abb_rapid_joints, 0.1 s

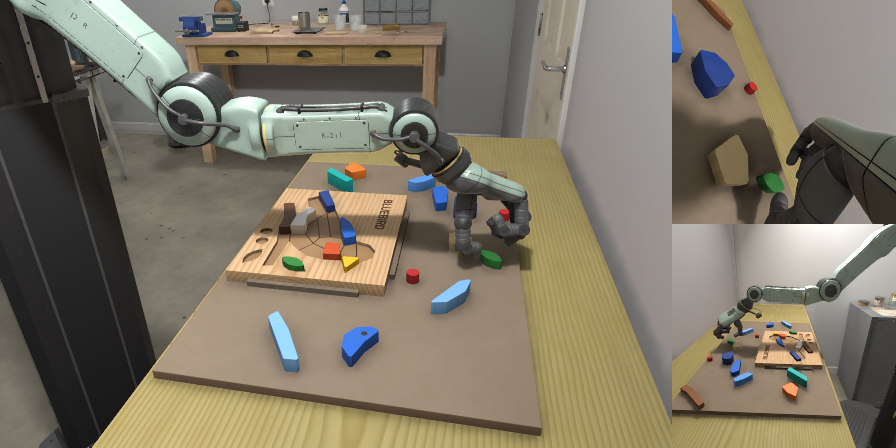R joints -41 38 55 4 -50 -33, 650 505 43, 29 -9 -95, 40 92 4, 27, tips 22 24 129, 22 88 130, 8 52 90, -13 48 80. Torso joints 730. Base. Camera 1062 -184 509, -68 57 -47, 66 75 -4
MoveAbsJ [-40.7,37.7,54.7,4.2,-50.1,-33.1], vmax, fine, tool0;
g_MoveTo 26.6;
Set_thumb [21.8,24.4,128.8];
Set_index [22.2,87.7,130.3];
Set_middle [8.1,52.5,89.5];
Set_ring [-13.4,48.4,79.7];
Set_torso [729.5];
Set_base [0.0,0.0,0.0];

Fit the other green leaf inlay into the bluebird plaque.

MoveAbsJ [-40.7,37.7,54.3,4.3,-49.7,-33.2], vmax, fine, tool0;
g_MoveTo 26.3;
Set_thumb [21.7,24.5,128.7];
Set_index [22.2,87.2,130.3];
Set_middle [8.2,52.5,89.6];
Set_ring [-13.4,48.4,79.1];
Set_base [0.1,0.0,0.0];
